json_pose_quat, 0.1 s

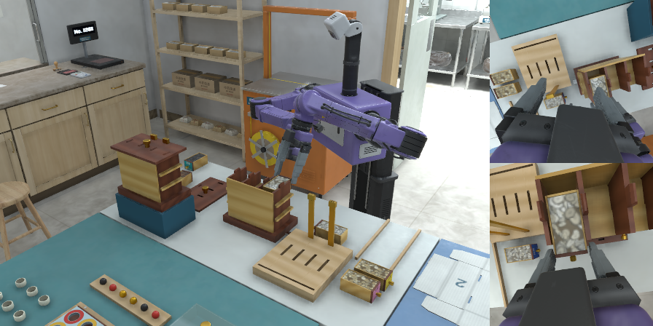R 428 169 186, 37 22 -90, 52 -86 0, 66. L 485 312 325, 32 2 -95, 7 -100 0, 94. Base. Camera 1122 1537 1009, -32 -84 -44, -93 38 -3
{"right": {"position": [0.428, 0.169, 0.186], "rotation": [0.057, -0.940, -0.261, -0.211], "gripper": 0.066}, "left": {"position": [0.485, 0.312, 0.325], "rotation": [0.006, -0.986, -0.036, -0.165], "gripper": 0.094}, "base": [0.000, 0.000, 0.000]}

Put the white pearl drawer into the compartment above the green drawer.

{"right": {"position": [0.427, 0.169, 0.186], "rotation": [0.057, -0.940, -0.261, -0.213], "gripper": 0.071}, "left": {"position": [0.485, 0.312, 0.324]}}
